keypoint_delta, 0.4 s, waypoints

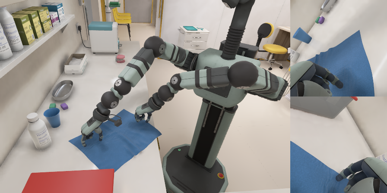R -198 587 509, 1 100 0, -87 1 -49, 35, tips 13 7 104, 13 72 106, 5 36 62, -8 33 55. L 12 580 642, 2 100 1, 100 -2 -8, 17, tips 13 -20 104, 13 -63 105, 6 -37 57, -8 -34 51. Camera 610, 2 56 83, 100 -4 0

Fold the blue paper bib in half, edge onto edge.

R505481575497499513502499490t500499500i500502500m499500500r500501500 L503483406516500529485502476t500515501i499489501m500500505r500500504
